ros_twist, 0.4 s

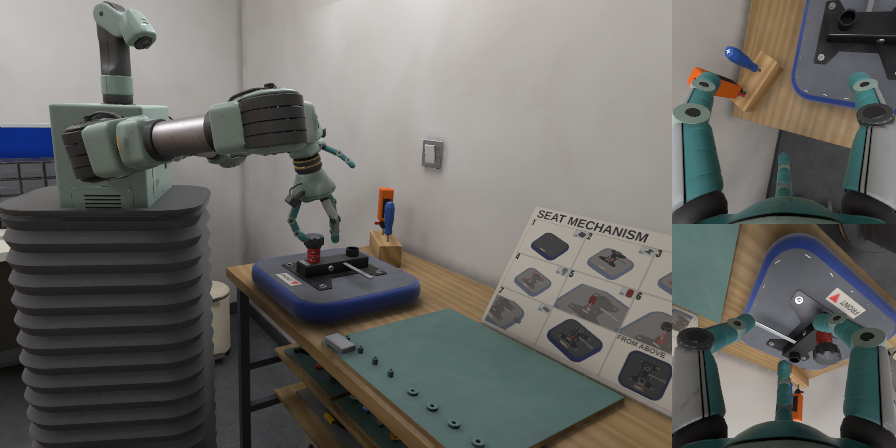R 472 -98 203, 25 13 -96, -42 91 1, 74, tips 0 -45 146, 39 22 146, -39 23 147. L 535 305 266, 50 -31 -81, -51 -86 1, 142, tips 0 82 147, 71 -41 147, -71 -41 147. Base. Camera 338 -1136 479, 15 96 -24, 99 -15 3

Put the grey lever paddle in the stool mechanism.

right_twist: {linear: {x: 0.023, y: -0.213, z: -0.100}, angular: {x: -0.24, y: 0.06, z: 0.03}}
right_gripper: {position: 0.075}
right_thumb: {thumb_x: 0.000, thumb_y: 0.000, thumb_z: 0.000}
right_index: {index_x: 0.000, index_y: 0.000, index_z: 0.000}
right_middle: {middle_x: 0.000, middle_y: 0.000, middle_z: 0.000}
left_twist: {linear: {x: 0.000, y: -0.001, z: 0.001}, angular: {x: 0.00, y: 0.00, z: 0.00}}
left_gripper: {position: 0.142}
left_thumb: {thumb_x: 0.000, thumb_y: 0.000, thumb_z: 0.000}
left_index: {index_x: 0.000, index_y: 0.000, index_z: 0.000}
left_middle: {middle_x: 0.000, middle_y: 0.000, middle_z: 0.000}
cmd_vel: {linear: {x: 0.000, y: 0.000}, angular: {z: 0.000}}
